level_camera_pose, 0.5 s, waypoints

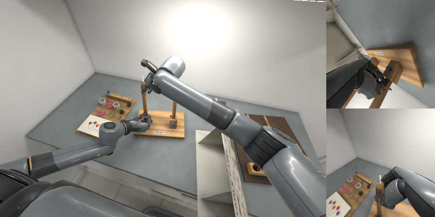R -89 427 495, -59 80 -9, 7 17 98, 11, tips 17 34 123, 25 61 125, 6 62 124, -13 54 121. L -98 568 444, 16 20 97, -85 -48 23, 3, tips 17 -39 122, 25 -61 124, 6 -57 124, -14 -43 56. Base. Head 17 49. Camera 684, 0 75 66, 100 0 0
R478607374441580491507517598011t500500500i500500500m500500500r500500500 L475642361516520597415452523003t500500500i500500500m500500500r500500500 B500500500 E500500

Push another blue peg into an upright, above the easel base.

R478609374442581490507518598000t508541478i497464480m500485493r500500499 L475643365515520597415452523000t508458473i498523489m500522486
